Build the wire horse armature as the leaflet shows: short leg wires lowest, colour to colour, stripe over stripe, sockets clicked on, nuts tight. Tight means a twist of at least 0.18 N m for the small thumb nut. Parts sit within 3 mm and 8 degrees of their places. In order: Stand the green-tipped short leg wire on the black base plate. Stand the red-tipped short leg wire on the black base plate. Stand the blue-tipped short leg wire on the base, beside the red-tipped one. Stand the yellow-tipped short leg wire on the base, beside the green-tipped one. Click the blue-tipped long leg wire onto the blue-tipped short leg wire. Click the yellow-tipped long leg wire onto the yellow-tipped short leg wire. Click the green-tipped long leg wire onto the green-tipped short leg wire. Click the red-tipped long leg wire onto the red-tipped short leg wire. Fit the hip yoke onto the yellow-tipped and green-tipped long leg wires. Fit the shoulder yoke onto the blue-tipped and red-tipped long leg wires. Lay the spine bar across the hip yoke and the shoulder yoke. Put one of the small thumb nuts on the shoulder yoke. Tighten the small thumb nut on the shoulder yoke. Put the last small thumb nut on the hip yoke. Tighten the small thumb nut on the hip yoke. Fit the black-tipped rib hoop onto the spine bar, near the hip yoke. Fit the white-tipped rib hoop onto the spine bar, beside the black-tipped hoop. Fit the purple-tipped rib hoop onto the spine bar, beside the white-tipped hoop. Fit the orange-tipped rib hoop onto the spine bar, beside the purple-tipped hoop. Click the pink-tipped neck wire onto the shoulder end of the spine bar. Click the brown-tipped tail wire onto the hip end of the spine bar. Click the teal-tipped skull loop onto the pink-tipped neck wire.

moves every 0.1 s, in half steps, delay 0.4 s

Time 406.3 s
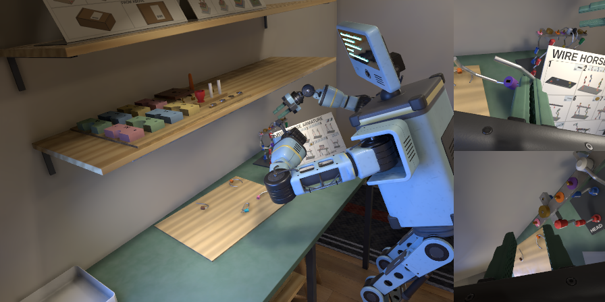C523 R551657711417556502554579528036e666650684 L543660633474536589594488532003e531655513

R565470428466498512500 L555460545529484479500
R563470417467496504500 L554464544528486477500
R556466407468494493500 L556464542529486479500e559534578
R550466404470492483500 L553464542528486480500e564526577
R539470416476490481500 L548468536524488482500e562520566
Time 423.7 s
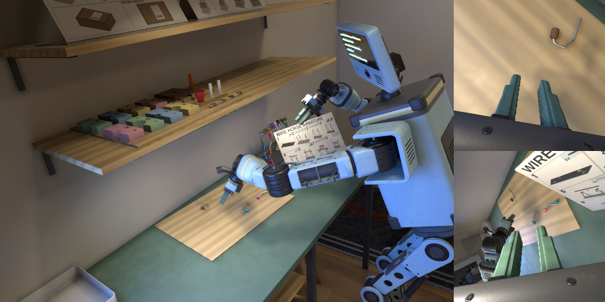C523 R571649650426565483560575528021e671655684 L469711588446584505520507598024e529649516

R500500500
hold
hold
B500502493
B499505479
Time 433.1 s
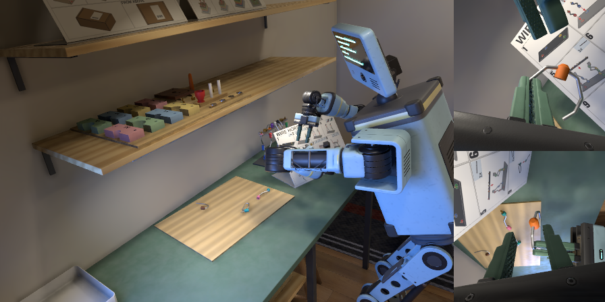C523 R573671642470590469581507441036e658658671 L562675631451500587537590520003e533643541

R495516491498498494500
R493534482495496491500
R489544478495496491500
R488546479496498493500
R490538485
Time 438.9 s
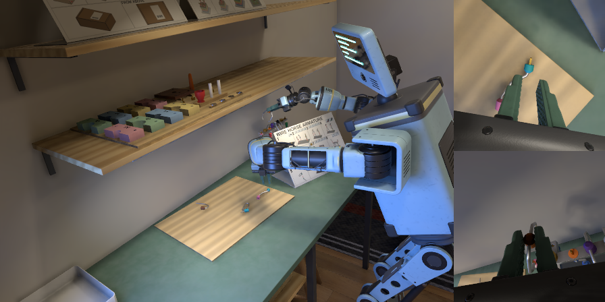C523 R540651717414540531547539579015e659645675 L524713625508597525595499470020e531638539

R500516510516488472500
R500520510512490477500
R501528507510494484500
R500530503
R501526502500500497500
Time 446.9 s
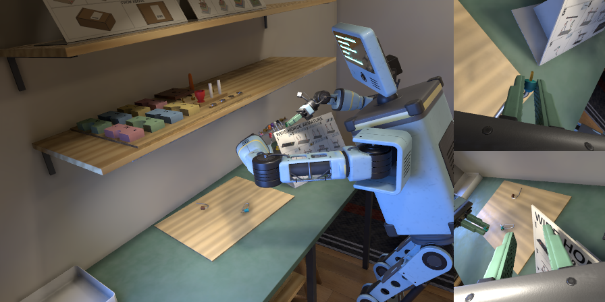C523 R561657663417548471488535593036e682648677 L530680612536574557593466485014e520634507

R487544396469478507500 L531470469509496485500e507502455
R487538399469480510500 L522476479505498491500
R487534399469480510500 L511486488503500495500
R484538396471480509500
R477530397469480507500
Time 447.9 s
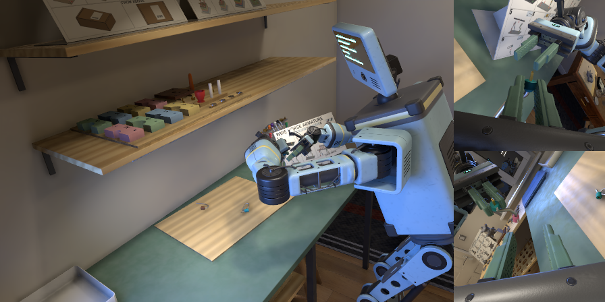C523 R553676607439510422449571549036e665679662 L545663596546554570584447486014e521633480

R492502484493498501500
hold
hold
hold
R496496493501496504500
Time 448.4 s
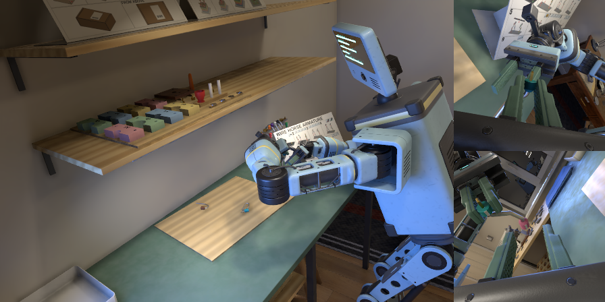C523 R547678592445494417445577531036e654689648 L545663596546555570584447486014e521633480

R492492484502490509500
R484490471503484513500
R482488466503482516500
R482490463503486513500
R483494467502492509500
R487496472
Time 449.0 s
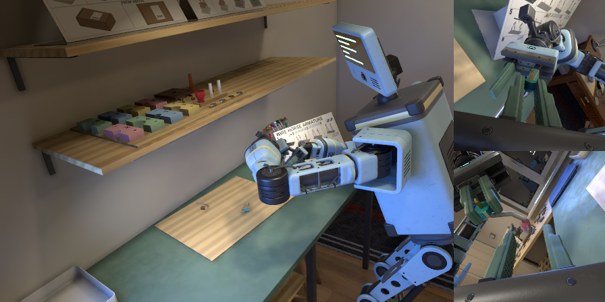C523 R546677591447493415442576530036e651689646 L545663596546555570584447486014e521633480

R491498479
R493498485
R495500491
hold
hold
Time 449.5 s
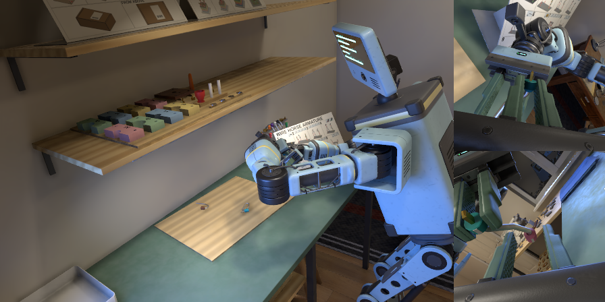C523 R542675582459490410431569524036e641688640 L545663596546555570584447486014e521633480

hold
R500500500500500500464
hold
hold
hold
hold
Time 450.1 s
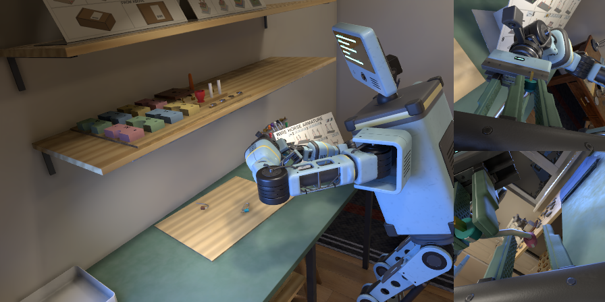C523 R541675579458490410431569524036e640688639 L545663596546555570584447486014e521633480

hold
hold
hold
L500500500500500500517
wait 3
L494494492
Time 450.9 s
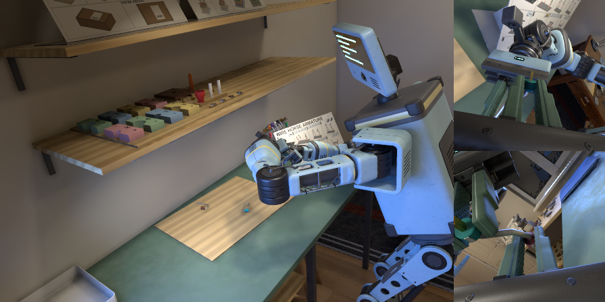C523 R541675579458490410431569524015e640688639 L545663596546555570584447486014e521633480

L482480476
R502494512502504499500 L458484462496494498500
R503486529506510498500 L432506458489484496500
R505476553512520495500 L414532465483474496500
R507466575515528493500 L409548474479470494500e504496483
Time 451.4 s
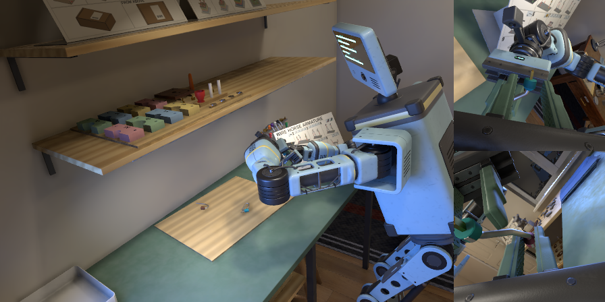C523 R541675579458490410431569524015e640688639 L544662594546555570584447486031e521633479

R510460588516530492500 L411558480478470492500e502498493
R510458590518532493500 L413558479481468492500e500502500
R508458589518532493500 L415556472481468492500e502502496
R508462589518532490500 L415554463479468494500e502502493
R507462590518532490500 L418550457479468494500e502500493
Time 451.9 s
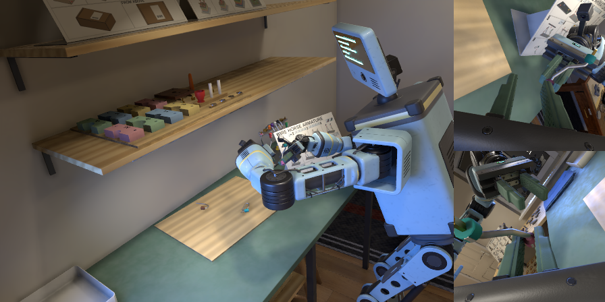C523 R542669592444500417440569541015e646684649 L524668585535562570582443510031e524632471

R508466592515534490500e543414555 L418548448481468492500e504502489
R505468591512534490500e540414545 L421544438481470492500e504500486
R503472591512534490500e534424535 L424544430481470492500
R498478589514534489500e525440524 L426542426481468492500
R494480590513534487500e516452516 L428540422481468492500
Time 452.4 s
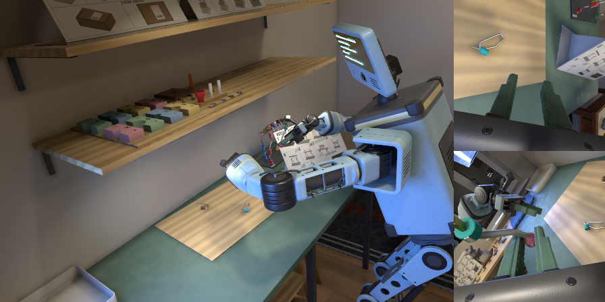C523 R544659616423517439461564567015e659666668 L502683575519572566570442543031e524633470

R488482590511534488500 L432536421481468492500
R486484590512536490500 L439536416481468492500
R484486588512536490500 L443536412481468492500
R483488586514534489500 L448534408481468492500
R480498586514534489500 L450530404481468492500e507496486
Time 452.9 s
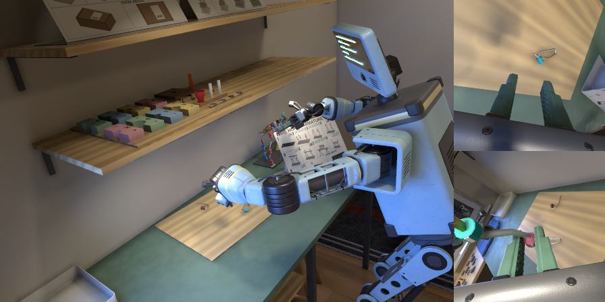C523 R543652641410531468491557582015e667648676 L482693556508582557549447570031e525633466

R479506582514532486500 L455528402482468491500e507494486
R481514578514532483500 L460526401482468491500e507496486
R481522575513532481500 L466528399481468492500
R482526572513530481500 L467522397482468494500
R480528571513528479500 L473520395484468493500
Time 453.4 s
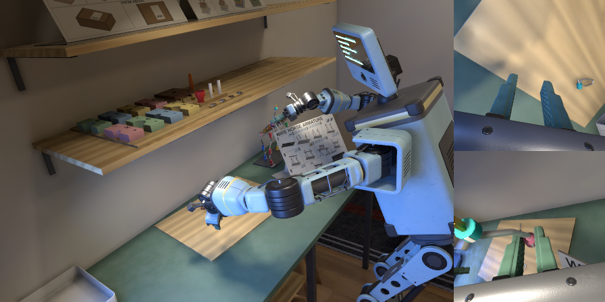C523 R538650664409542502523546586015e664643676 L468702531499590543521458588031e527634462

R480532571515528477500 L478518394482468491500
R481534568515528477500 L483516395481468492500
R482534566513528479500e440484474 L489514395482468494500
R482536566513528479500e435484468 L493510391484466493500
R484530562512526480500 L497508389484466493500
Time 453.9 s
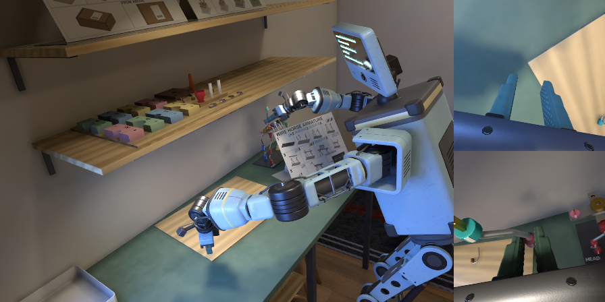C523 R534655682421554529550530581015e653639674 L460708506496596529493471595031e529634458

R487528550512522483500 L499510392484468493500
R491526536508516488500 L500508399484470493500
R494528521505510493500 L500506415485474494500
R496522508502504496500 L499504436489480496500
R500512503 L499502454492486496500
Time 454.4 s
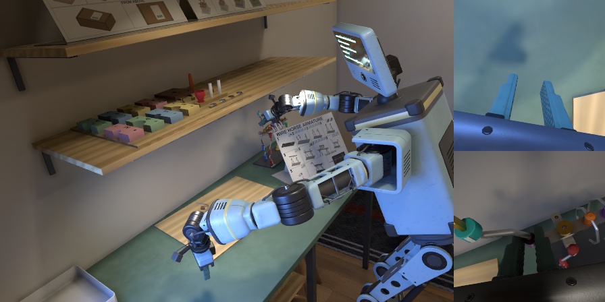C523 R528665702445563555575507566015e637636666 L458712474497599511459489591031e532635454

L500502472496492498500
hold
L500500497
hold
hold
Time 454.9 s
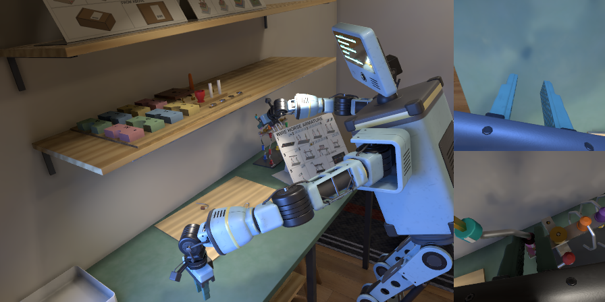C523 R527669706452563561579501561015e630637661 L458713456500600501443499582031e532636454

R499502498
R499506498
R499510498499498498500
R499510498
R500510497500498497500
R500510497500498497500
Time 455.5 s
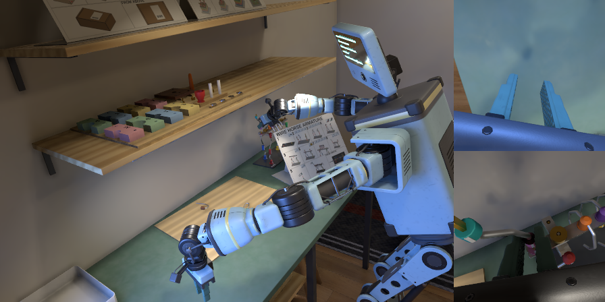C523 R527670706452564561579501561015e630637661 L458713454500600500442500581031e532637454

R500510500
R500510500499500498500
R500512500
R500512500
R500512500
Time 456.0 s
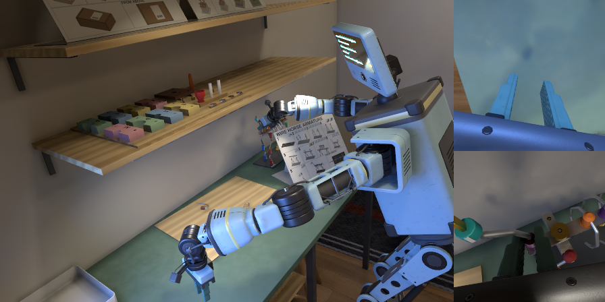C523 R527672705452565560578499563015e630638661 L458713454500600500442500581031e532637454

R500512500
R500512500
R500510500
R500510500
R500516500
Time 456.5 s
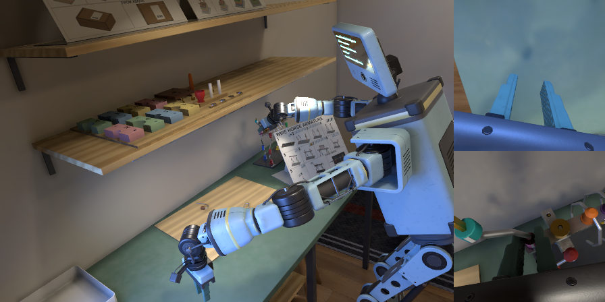C523 R527676705453565559578499563015e629639660 L458713454500600500442500581031e532637454

R500520500
R500526500
R500528500
R497502503500500500500
hold
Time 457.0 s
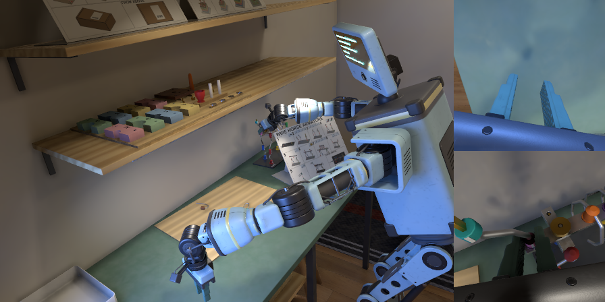C523 R527677705452564560578499563015e629640660 L458713454500600500442500581031e532636454

hold
hold
hold
R498502501500500500512
hold
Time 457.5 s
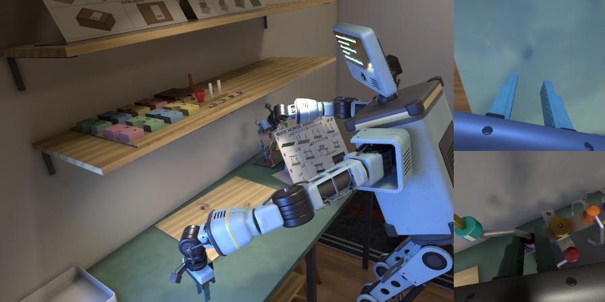C523 R527677705452564560578499563015e630640660 L458713454500600500442500581031e532637454

hold
hold
R502498499
R510486487
R520470473
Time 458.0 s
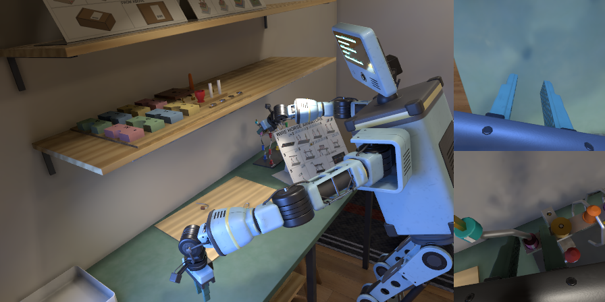C523 R526677706452564560578500563027e629640660 L458713454500600500442500581031e532637454

R519452461496492508500
R513438453492486519500
R504436455490482526500
R496442457487478529500
R501454450484476528500
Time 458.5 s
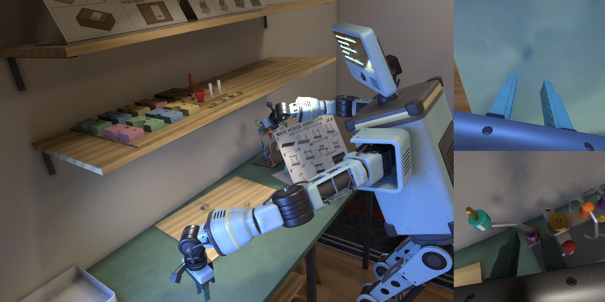C523 R529673702451564560578500563027e632639663 L458713454500600500442500581031e532637454

R510462437484476528500
R525476420483476524500
R537486407482476520500e561516520
R540494397482472512500e558510517
R539500393481468505500e546506512
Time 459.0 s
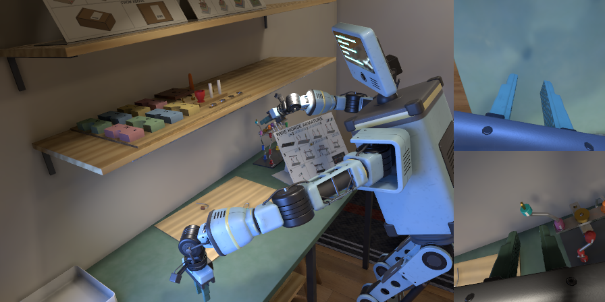C523 R531658688427554542562525575027e646639671 L458713454500600500442500581031e532637454

R532506394483466498500e529504507
R523508393482466494500e514500504
R514506388482464494500e497500500
R508500384483464496500e486500496
R504494382483466496500e476500493
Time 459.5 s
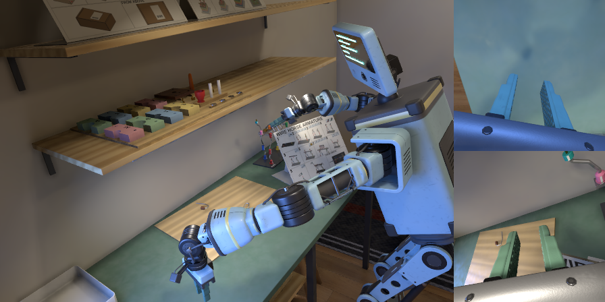C523 R541655663414549513538544581027e661642676 L458713454500600500442500581031e532636454

R501490382483466496500e467498491
R502486387485466491500
R507484388487466487500
R508486403491470486500
R508494421495474488500
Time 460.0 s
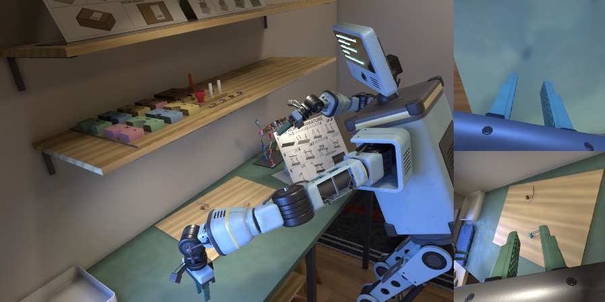C523 R544655635417552482516555582027e660643675 L458713454500600500442500581031e532636454

R507498442496480493500
R507500461496486495500
R503500479499492498500
hold
hold
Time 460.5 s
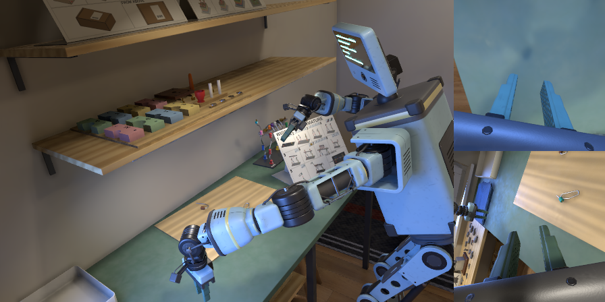C523 R546652607433557453498562579027e648641671 L458713454500600500442500581031e532636454

hold
B500500499
B499502493
B497506483
B495510473
B493513464
R500500497 B492515455
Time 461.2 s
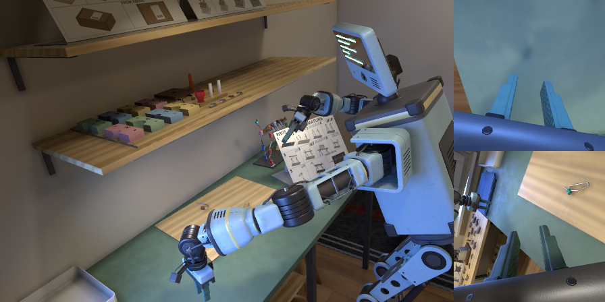C523 R547652603436558450495563578027e645641670 L458713455500600500442500581031e532636454

B491518446
B490521439
B489524433
B488525429
B488526424
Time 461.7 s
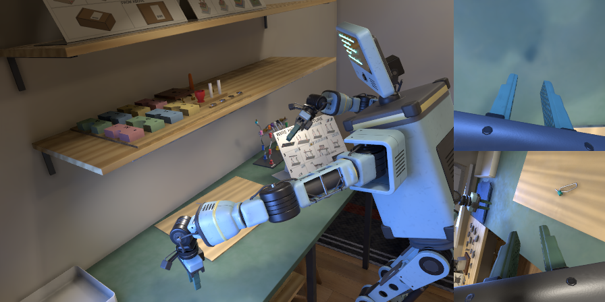C523 R553652608431558457504563578027e659641664 L448713470500600500451500587031e522636462

B487527420
B487528419
B487529419
B487529419
B487528421
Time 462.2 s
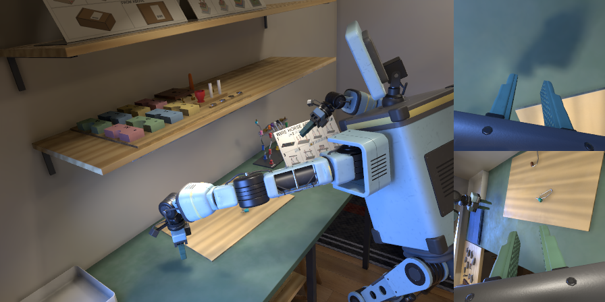C523 R570652617422558476523563575027e686641645 L434713510501600500474500597031e503636484

B488526424
B489524429
B489522435
B490521441
B491518448
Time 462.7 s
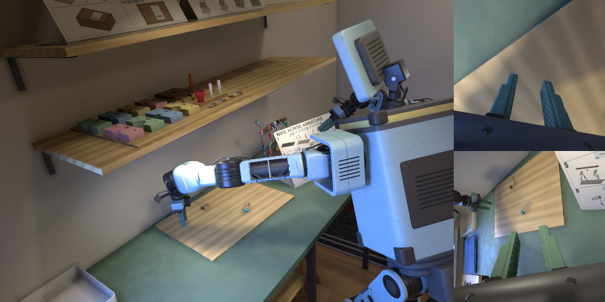C523 R590652622418558498542563565027e711641614 L430713557501600500502500600031e488636516

B493515456
B494512465
B495508475
B497505485
hold
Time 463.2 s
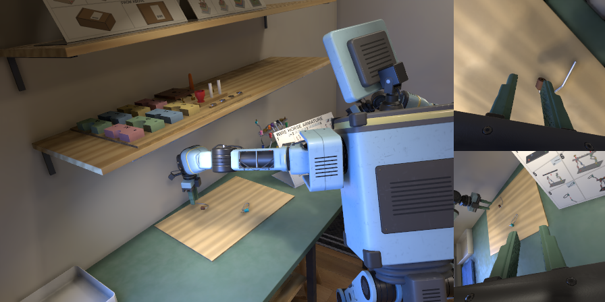C523 R610652622421558520558563552027e724641586 L438713600501600500528500596031e484636542

hold
hold
hold
hold
hold
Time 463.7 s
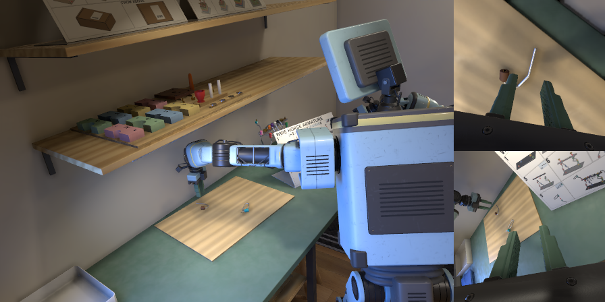C523 R616652621423558526562563547027e726641575 L443713614500600500536500593031e483636552

hold
L501522502500500500493
L501546502
L503560500
L501562502
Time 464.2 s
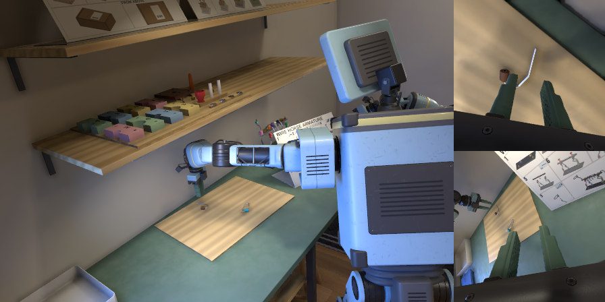C523 R616652621423558526562563547027e726641576 L443713614500600500536500593031e483636552

L501550502
L500534500
L499518498
hold
L500512500
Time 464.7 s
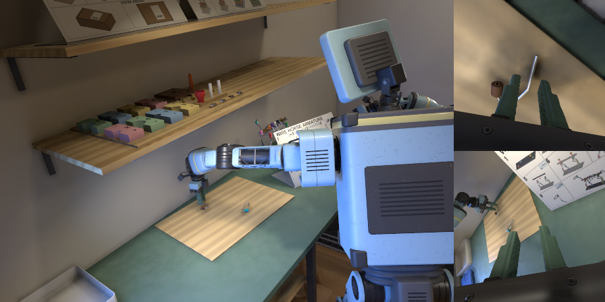C523 R616652621423558526562563547027e726641576 L443726614501600500536500593024e486642556

L500512500500500500500
hold
hold
L500508500500500500475
L500504500
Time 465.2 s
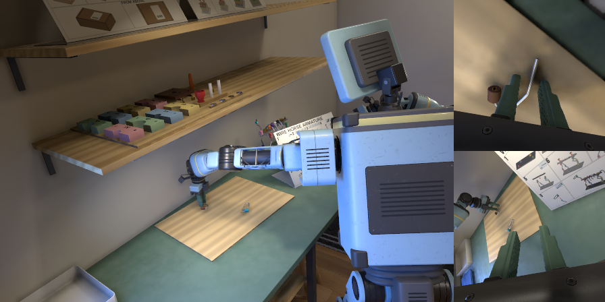C523 R616652621422558526562563547027e726641576 L443727614500600500536500593025e488645558

hold
hold
hold
hold
hold
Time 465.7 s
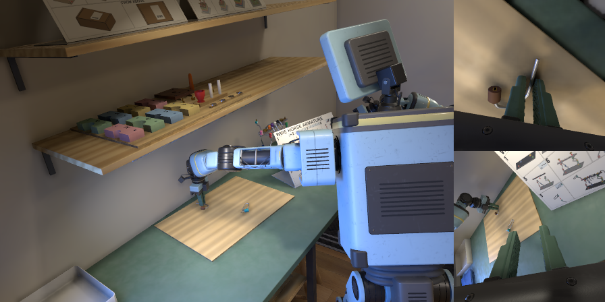C523 R616652621422558526562563547027e726641576 L443727614499600500535500594005e487644557

R498500501500500500509 L501478502
L507454502499500498500
L537438504498498494500
R502500499 L570440507495496488500
L591450510493494485500
L603464511492494484500e494476492
L605470512490492482500
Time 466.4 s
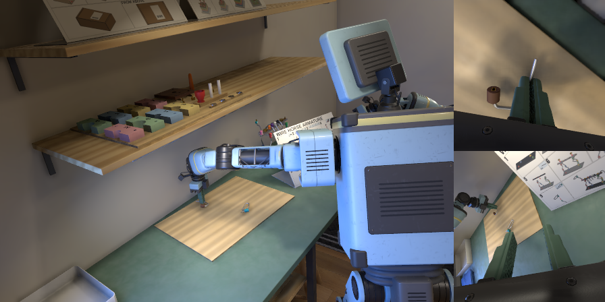C523 R616652621422558526562563547036e726641576 L443725614500600500535500593003e486641555

L607468510490492482500
L607468510490492482500
L605468512492492481500
L607468513493492482500
L605468512492492484500
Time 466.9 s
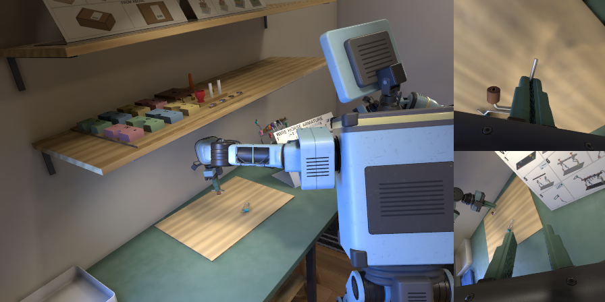C523 R616652621422558526562563547036e726641576 L465712617511599495531501595003e482634550

L605468512490494482500
L605468512492494481500e511492522
L605468512493492482500e511490522
L604468513492492484500
L605468512492492484500
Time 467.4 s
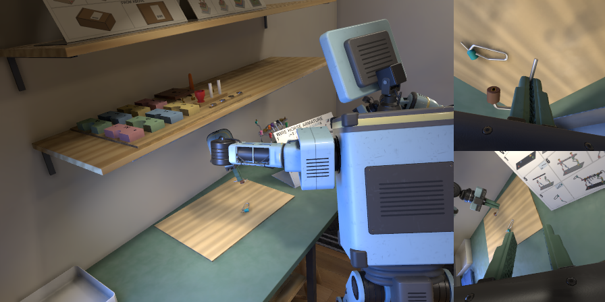C523 R616652621422558526562563547036e726641576 L496702620528595489524504597003e483633551

L604468513492492484500
L604466513492492481500
L604468513492492481500e520494530
L605468512493492482500
L604466513492492484500
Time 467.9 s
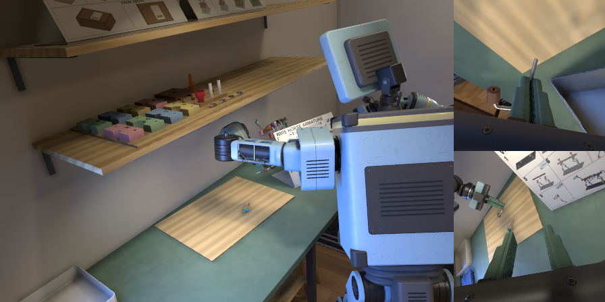C523 R616652621422558526562563547036e726641576 L524694624543589485518508598003e486631558

L604466513492494484500
L604466513492492484500
L604466513493492482500e530498533
L604466513493492482500e535496539
L602466514493492482500e536498538
